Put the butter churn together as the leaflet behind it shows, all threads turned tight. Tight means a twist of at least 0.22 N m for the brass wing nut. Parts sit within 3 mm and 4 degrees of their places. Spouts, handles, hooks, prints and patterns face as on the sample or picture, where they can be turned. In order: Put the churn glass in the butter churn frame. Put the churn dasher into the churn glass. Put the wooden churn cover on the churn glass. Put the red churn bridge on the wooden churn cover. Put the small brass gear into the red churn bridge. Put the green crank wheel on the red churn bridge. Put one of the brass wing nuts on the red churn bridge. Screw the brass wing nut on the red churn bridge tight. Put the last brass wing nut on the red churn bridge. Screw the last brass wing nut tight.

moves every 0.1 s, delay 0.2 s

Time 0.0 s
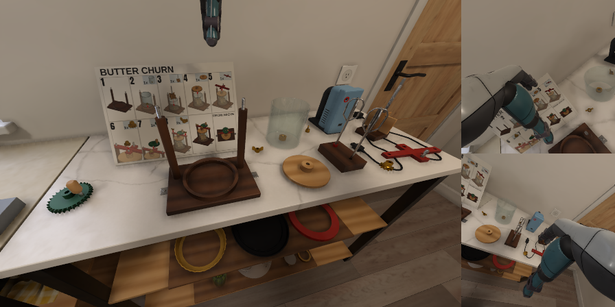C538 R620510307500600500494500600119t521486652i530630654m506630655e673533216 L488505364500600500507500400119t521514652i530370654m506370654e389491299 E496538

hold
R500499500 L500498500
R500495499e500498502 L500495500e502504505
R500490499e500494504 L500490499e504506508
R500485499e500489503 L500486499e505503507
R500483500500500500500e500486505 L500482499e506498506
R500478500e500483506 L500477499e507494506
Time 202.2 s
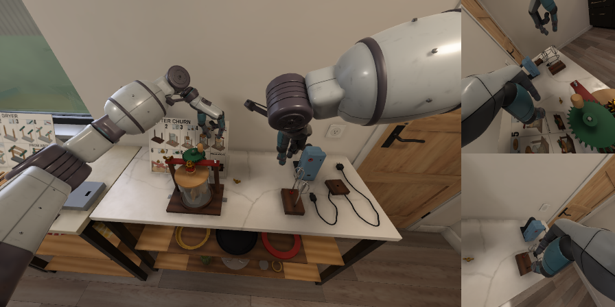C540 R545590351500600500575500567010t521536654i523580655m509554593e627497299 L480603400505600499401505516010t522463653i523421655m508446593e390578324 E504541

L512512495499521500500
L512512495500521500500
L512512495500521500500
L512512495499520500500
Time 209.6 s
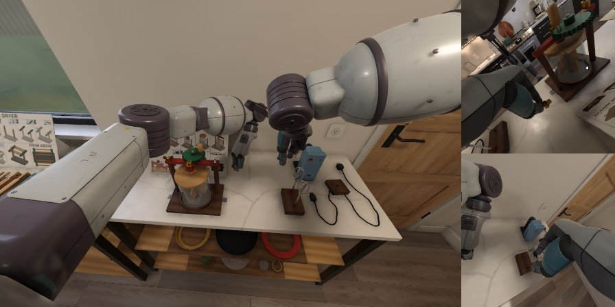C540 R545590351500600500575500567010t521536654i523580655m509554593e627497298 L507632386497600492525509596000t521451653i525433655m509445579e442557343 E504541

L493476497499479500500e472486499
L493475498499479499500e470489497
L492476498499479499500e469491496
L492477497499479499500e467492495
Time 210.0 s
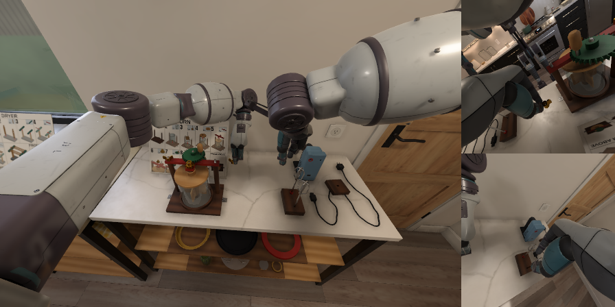C540 R545590351500600500575500567010t521536654i523580655m509554593e627497298 L504620384499600491497509600000t521451653i525433655m509445579e431549343 E504541

L492476498500479500500e467491494
L492477498500479500500e467491493
L492478497500479499500e466497491
L492481497499479499500
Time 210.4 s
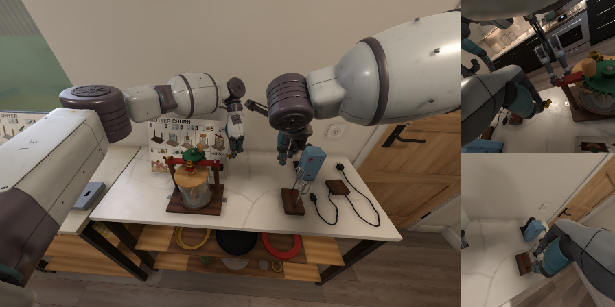C540 R545590351500600500575500567010t521536654i523580655m509554593e628497298 L501610383502600492469508595000t521451653i525433655m509445579e418545340 E504541

L492483497499479499500
L492487497499479499500
L493489497500479499500
L493490497500479499500e468493487
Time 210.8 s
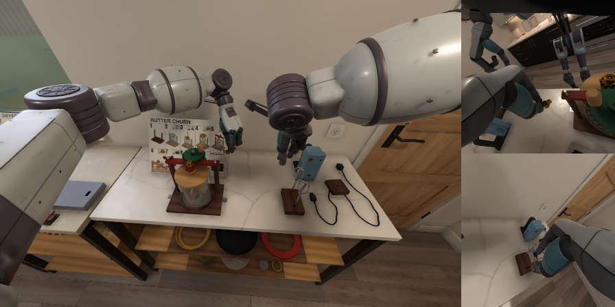C540 R545590351500600500575500567010t521536654i523580655m509554593e627497299 L498604382505600492442509581000t521451653i525433655m509445579e405545337 E504541

L493490497500479499500
L492491497500479499500
L492492497500479500500
L492493498500480500500t503485495m500499499e471493484
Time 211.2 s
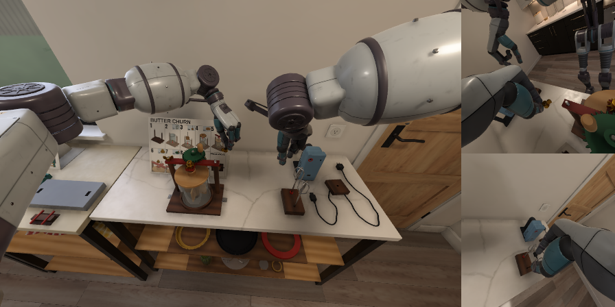C540 R545590351500600500575500567010t521536654i523580655m509554593e627497299 L495600381507600494421509561000t521451653i525433655m509445579e392543331 E504541

L492493498500480499500e472491484
L493495497500479499500e472492483
L493496496500479499500e473493482
L493496496500480500500
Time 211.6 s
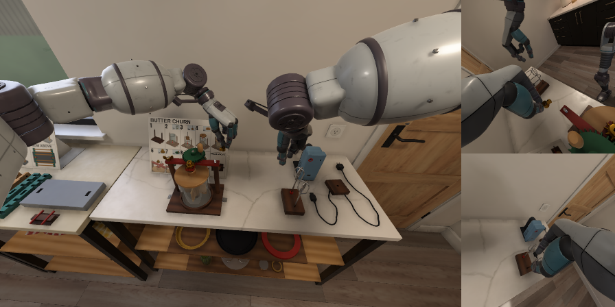C540 R545590351500600500575500567010t521536654i523580655m509554593e627497298 L493597380508600496407509535000t522451653i525433655m509444579e381539324 E504541

L492497496500480500500
L493497497501479499500
L492498497501479499500e478488482
L493497497500480500500e481485483
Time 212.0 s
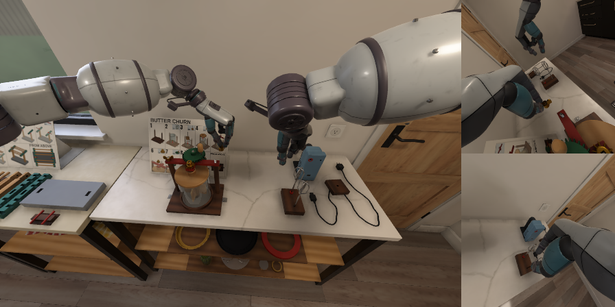C540 R545590351500600500575500567010t521536654i523580655m509554593e627497299 L490596379509600499401509507000t522451653i525433655m509444579e371536318 E504541

L493497497500480500500e484484484
L493497497501479500500e485483483
L493498496501479500500e487482484
L493499496500479500500e489482486
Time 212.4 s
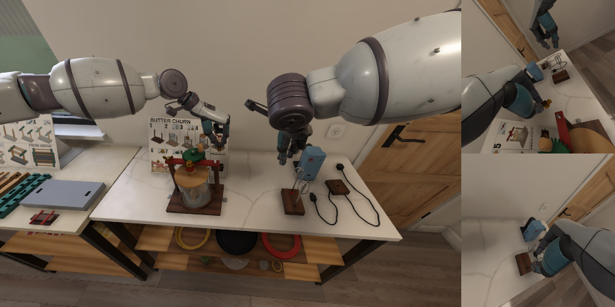C540 R545590351500600500575500567010t521536654i523580655m509554593e627497298 L487595377509600502403509478000t522451653i525433655m509444579e365529311 E504541

L493501497500480500500e491482488
L493503497500480500500e492485489
L494504497501480500500e493487490
L494507497500480500500e496490493
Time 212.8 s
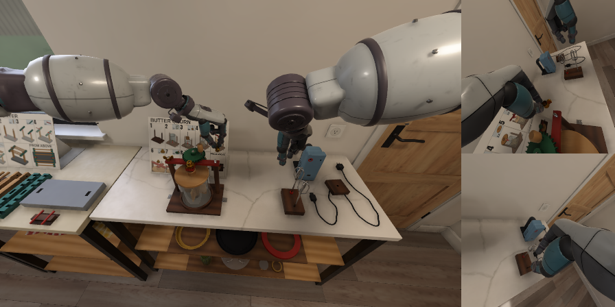C540 R545590351500600500575500567010t521536654i523580655m509554593e627497298 L484595376508600504413509452000t522451653i525433655m509444579e361522306 E504541

L494510497500482500500e497497496
L495511498500486500500e498501498
L497511499500490500500e499503500
L498509500500494500500e500503501
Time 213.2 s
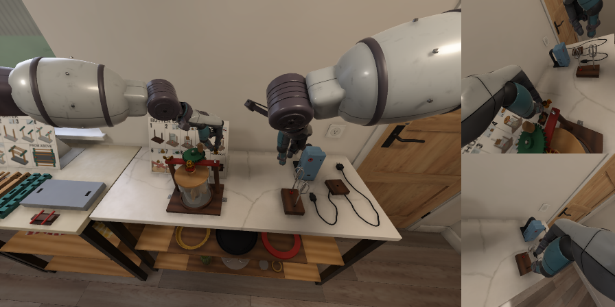C540 R545590351500600500575500567010t521536654i523580655m509554593e627497299 L482599375507600506427509432000t522451653i525433655m509444579e359521304 E504541

L499507499500497500500
L500504500t504486495
L500500500501499500500
hold
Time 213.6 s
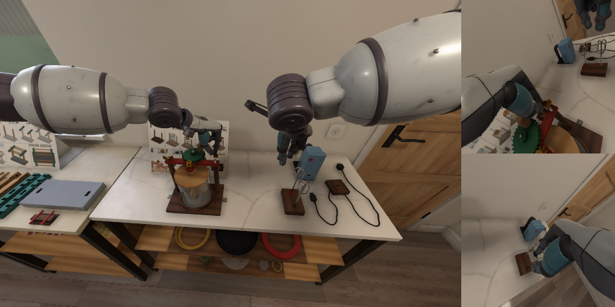C540 R545590351500600500575500567010t521536654i523580655m509554593e627497298 L481601374507600506432509428000t522451653i525433655m509444579e359522304 E504541

hold
L500501500
L499501499
L499502498
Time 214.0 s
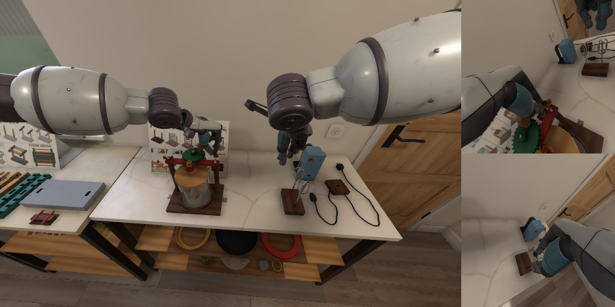C540 R545590351500600500575500567010t521536654i523580655m509554593e627497298 L481601375507600507432510427000t522451653i525433655m509444579e359522304 E504541

L498503497
L499504497
L499505498
L500505499
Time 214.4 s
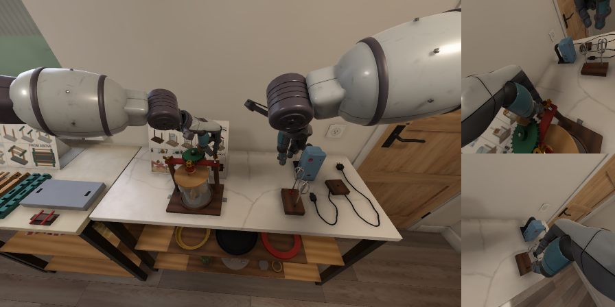C540 R545590351500600500575500567010t521536654i523580655m509554593e627497298 L480603374507600507432510427000t522451653i525433655m509444579e359523303 E504541

L500506500
L500506500
L500505500
L500504500
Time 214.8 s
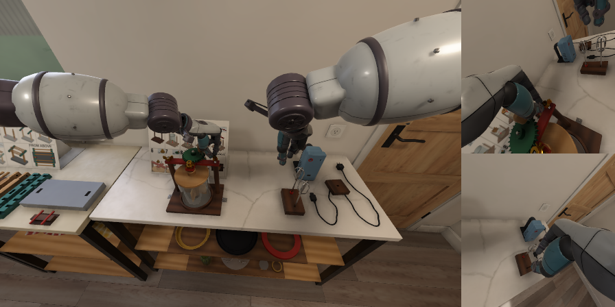C540 R545590351500600500575500567010t521536654i523580655m509554593e627497298 L480605373507600507432510427000t522451653i525433655m509444579e358524304 E504541

L500503500
hold
hold
hold
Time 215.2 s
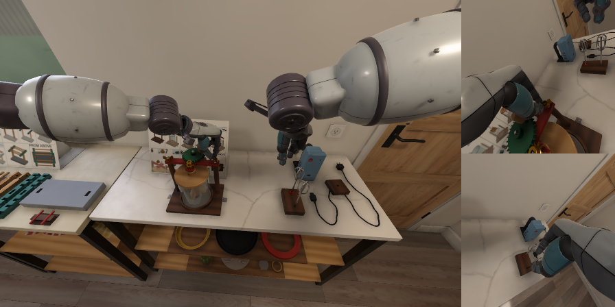C540 R545590351500600500575500567010t521536654i523580655m509554593e627497298 L480606374507600507432510427000t522451653i525433655m509444579e359525304 E504541

hold
L500501499
L500503500
L500504500
L500503500
L500502499
